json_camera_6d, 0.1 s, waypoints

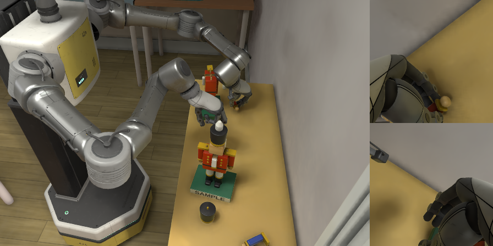R 84 1 1039, 1 71 70, 98 13 -15, 29, tips 15 28 134, 26 74 135, 7 74 135, -11 43 71. L 221 -83 1318, -19 51 84, -95 13 -29, 14, tips 16 -35 134, 25 -65 136, 7 -65 136, -11 -45 61. Base. Camera 899, -1 -72 -70
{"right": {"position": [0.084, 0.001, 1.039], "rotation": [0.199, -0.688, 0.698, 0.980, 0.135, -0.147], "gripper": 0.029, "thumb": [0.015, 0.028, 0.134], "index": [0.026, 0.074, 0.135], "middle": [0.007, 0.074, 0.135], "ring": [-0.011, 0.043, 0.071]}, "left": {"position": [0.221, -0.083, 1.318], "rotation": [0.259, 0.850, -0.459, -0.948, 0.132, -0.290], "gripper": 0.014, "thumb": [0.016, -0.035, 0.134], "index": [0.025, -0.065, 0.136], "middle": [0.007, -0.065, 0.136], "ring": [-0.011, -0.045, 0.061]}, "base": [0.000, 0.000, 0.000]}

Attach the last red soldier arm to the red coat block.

{"right": {"position": [0.084, -0.006, 1.044], "rotation": [0.145, -0.713, 0.686, 0.989, 0.076, -0.130], "gripper": 0.037, "thumb": [0.014, 0.024, 0.134], "index": [0.026, 0.078, 0.135], "middle": [0.007, 0.078, 0.135], "ring": [-0.011, 0.043, 0.071]}, "left": {"position": [0.221, -0.094, 1.307], "rotation": [0.259, 0.850, -0.459, -0.948, 0.133, -0.289], "gripper": 0.000, "thumb": [0.017, -0.046, 0.131], "index": [0.024, -0.058, 0.133], "middle": [0.007, -0.059, 0.133], "ring": [-0.011, -0.046, 0.060]}, "base": [0.000, 0.000, 0.000]}
